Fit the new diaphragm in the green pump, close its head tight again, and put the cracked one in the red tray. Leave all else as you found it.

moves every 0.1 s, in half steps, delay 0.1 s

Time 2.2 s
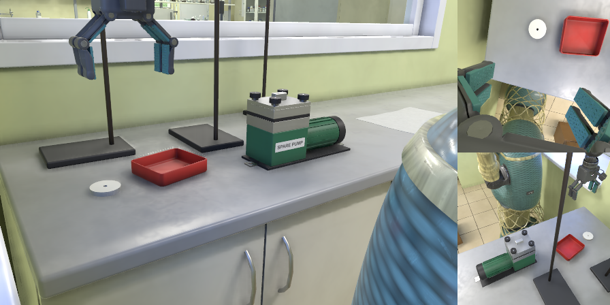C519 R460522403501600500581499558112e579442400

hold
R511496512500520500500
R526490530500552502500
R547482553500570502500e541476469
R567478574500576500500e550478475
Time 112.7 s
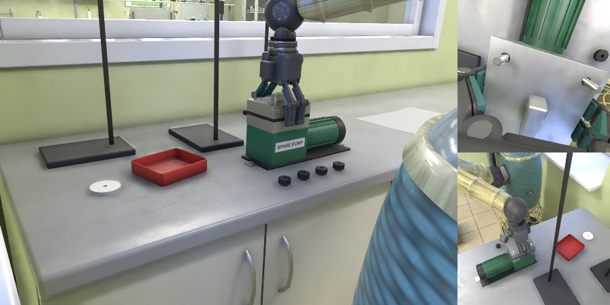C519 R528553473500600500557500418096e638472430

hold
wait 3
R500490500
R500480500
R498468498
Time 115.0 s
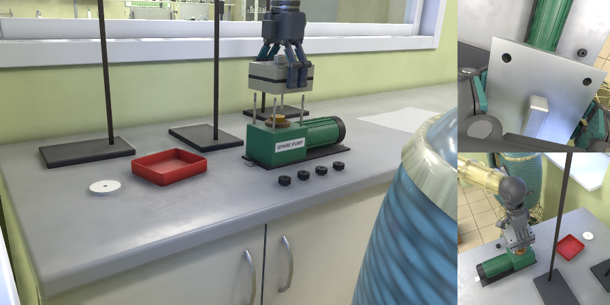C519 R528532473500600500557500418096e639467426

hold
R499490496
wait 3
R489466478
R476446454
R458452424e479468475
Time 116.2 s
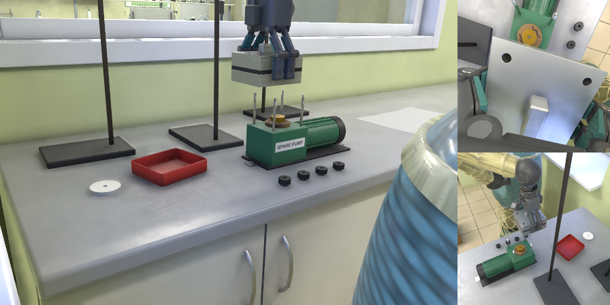C519 R517526454500600500557500418096e633459420

R444492397e459468474
R446508406
R453528419498500502500
R469562443e465496503
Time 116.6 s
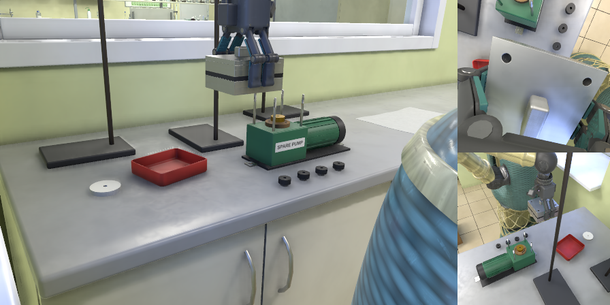C519 R505527432501600501557500418096e623452414

R484590468e471512522
R495606489e474520529
R499608496e472522528
R501604496e470522528
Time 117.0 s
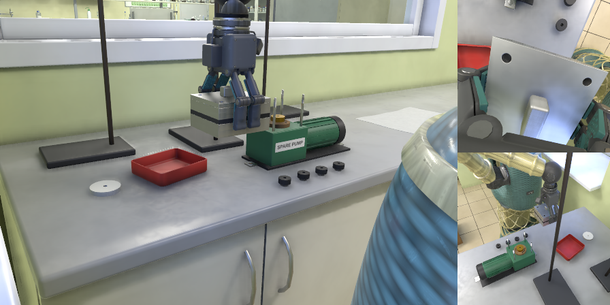C519 R500546424500600500557500418096e615452417

R501600496e466520526
R502580498e471518522
R502556500
R502532498
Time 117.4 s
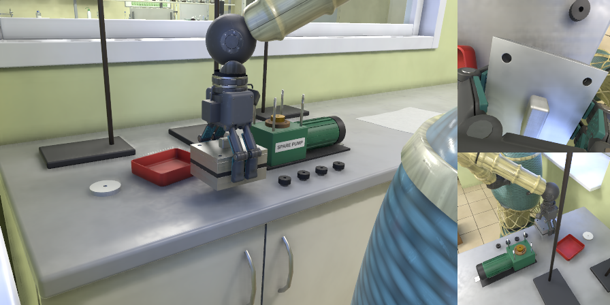C519 R500568424500600500557500418096e608457423

R502516498
R500502500
hold
hold
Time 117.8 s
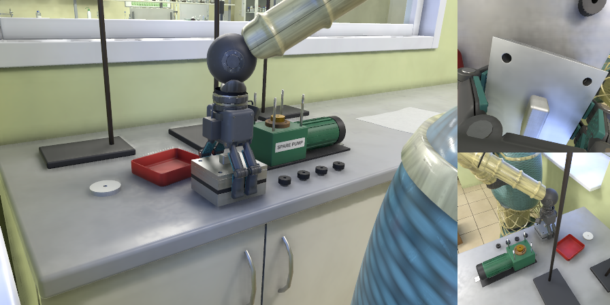C519 R500575424500600500557500418096e606458424

hold
hold
hold
R502492500
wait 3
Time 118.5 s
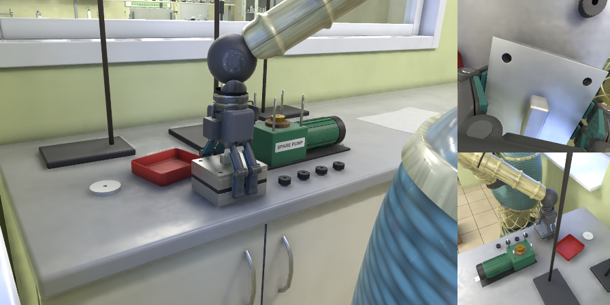C519 R500575424500600500557500418096e606458424

R500500498500498500516
hold
R500498498500500500500
hold
R500496500
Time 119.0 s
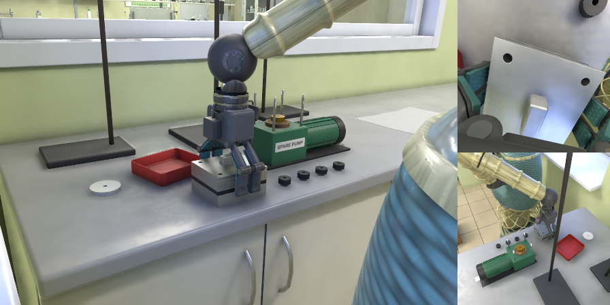C519 R500574424500600500558500418112e606458424

R500470500e515498494
R500438500500502500500e526490487
R500408500500506500500e534480474
R500388500500512500500e533470464
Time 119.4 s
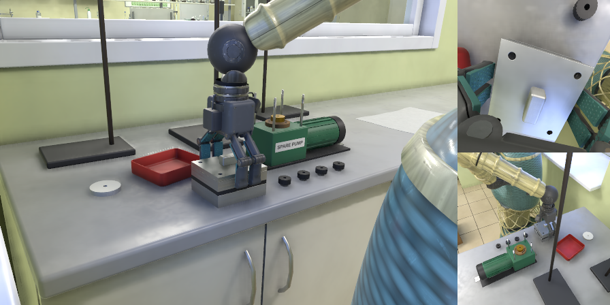C519 R500568424500600500557500418112e609457423

R500380502500526498500e529464453
R503378506500538498460e526460447
R509384519500544500460e527466449
R521398539500544500460e528474459
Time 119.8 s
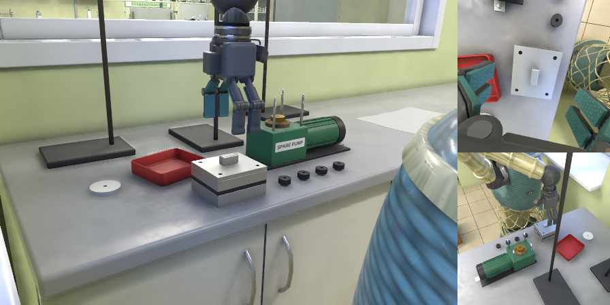C519 R501543425500600500541500409111e616450413

R538438572500544500460e531488478
R553480596498544498467e533502496
R560500609498544498500e529510506
R560504609500544498500e527512508
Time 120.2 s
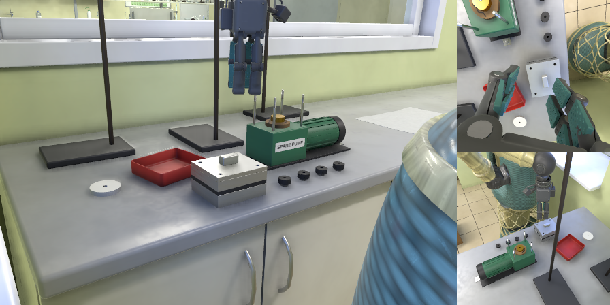C519 R509528438500600499509499400046e623447408

R560502607502544498500e523510507
R558506605502542498500e517510508
R553526596502536498500e512514514
R545550581502528498500e504514517
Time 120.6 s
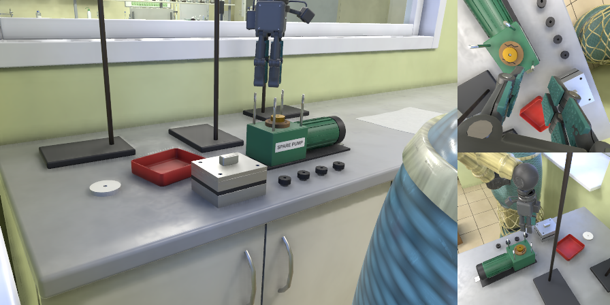C519 R521528462500600499477499403040e628450410

R526576546502516500500e490508515
R508588515e480504511
R500572500e481502507
R498544498
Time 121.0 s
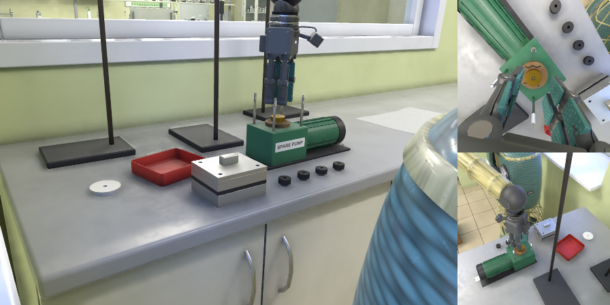C519 R528543473499600499464499407040e627452414

R500526498
R500518498500500500460
hold
hold
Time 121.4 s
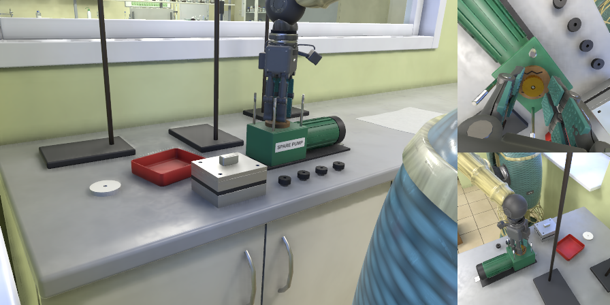C519 R528550473500600500464500407037e626452415

hold
hold
hold
R498500498500450500500
R498500498500400500500e540546544
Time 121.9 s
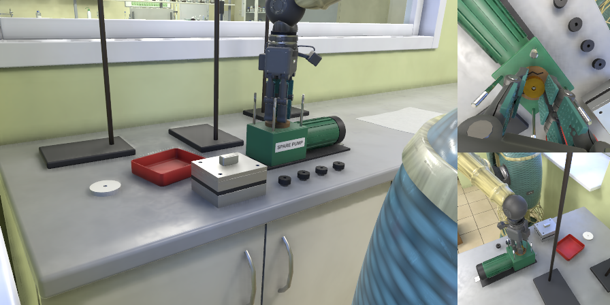C519 R528550473500600500464500407028e625452415

R498500498500382500500e549560551
R498500498500384500500e544560548
R498500498500384500500
R498498498500384500500e533554539
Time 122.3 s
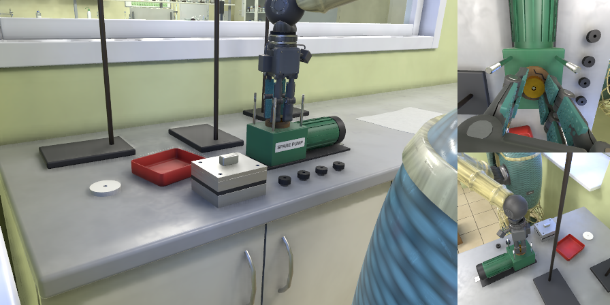C519 R528550473501600500541500409028e634463424

R498498498500386500500
R498498500500390502500e526552534
R498498500500390500500e522550533
R498498500500390500500
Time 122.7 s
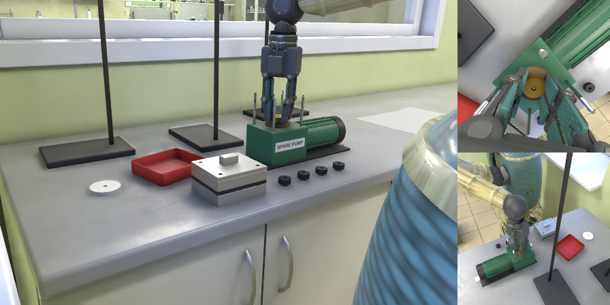C519 R528550473500600500595500469028e640473431

R498498500500392500500e515540524
R498498500500392500500
R498498500500390500500e513540522
R498498500502392500500
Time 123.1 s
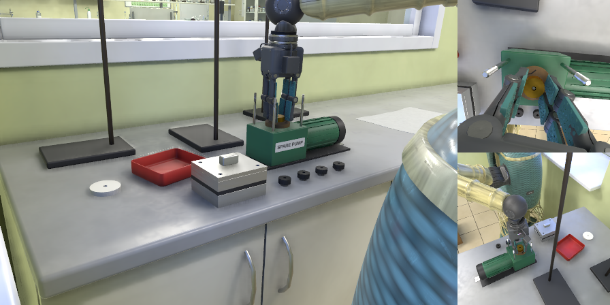C519 R528550473500600500587500549028e643482436

R498498500502392500500e509536519
R498498500502392500500
R498498500502392500500e508532515
R498498500502394500500
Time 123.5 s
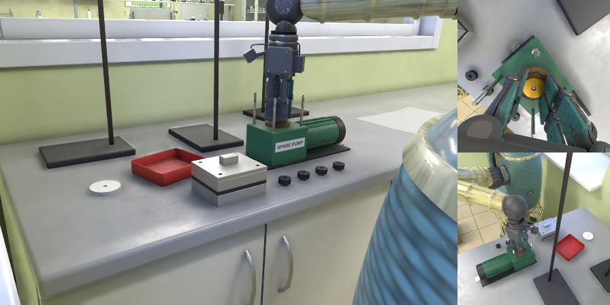C519 R528550473500600499524500597028e645490441

R500498500502396500500e506528513
R500498500502396500500
R500498498502396500500e505524511
R500498498502396500500
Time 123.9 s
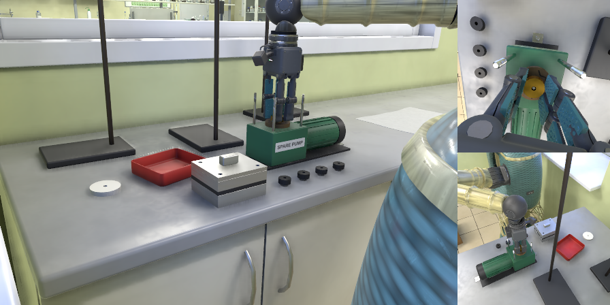C519 R528550473500600499448501585028e645495443

R500496498502396500500e505526511
R500496498502396500500
R500496498502396500500e505526511
R500496498502398500510
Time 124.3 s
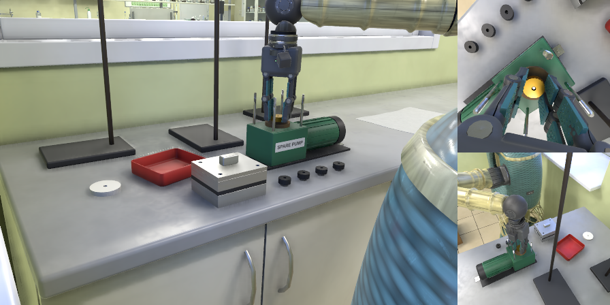C519 R528550473501600500403501524028e646500446

R500496498500424500500
R500498498500464500500
hold
hold
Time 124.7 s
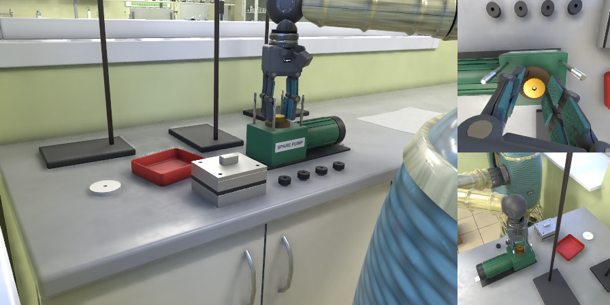C519 R528550473500600500404500471038e646503447

R500500500500528500500
R500498500500570502500e501492496
R498498498500596502500
R498500498498602500500
